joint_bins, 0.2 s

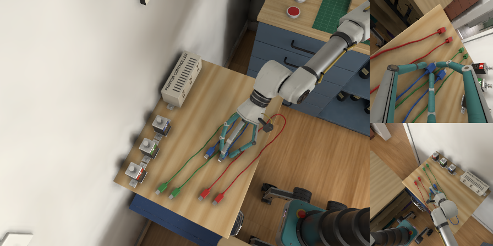R joints 60 62 -85 127 73 -37 49, 494 -51 19, 20 68 -71, 93 9 35, 27, tips 0 -20 200, 18 10 200, -17 10 199. Torso joints 396. Camera 453 226 931, 21 -33 -92, -92 -39 -7

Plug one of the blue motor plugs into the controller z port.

128 128 128 128 128 128 128 27 128 133 128 124 126 128 132 126 128 128
